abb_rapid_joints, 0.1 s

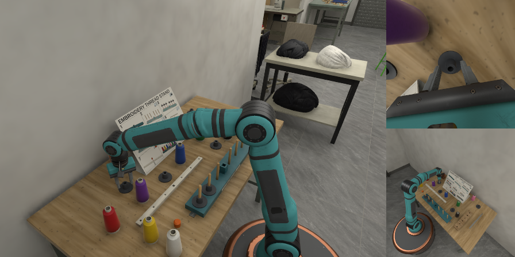R joints -12 14 100 0 66 48, 755 152 33, 0 0 -100, 58 81 0, 47. Base. Camera 127 733 883, 37 -74 -57, -89 -45 1
MoveAbsJ [-12.4,14.1,100.2,-0.2,65.5,48.2], vmax, fine, tool0;
g_MoveTo 47.0;
Set_base [0.0,0.0,0.0];

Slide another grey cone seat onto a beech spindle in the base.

MoveAbsJ [-12.4,14.1,100.8,0.1,64.7,48.5], vmax, fine, tool0;
Set_base [0.1,-0.1,0.0];
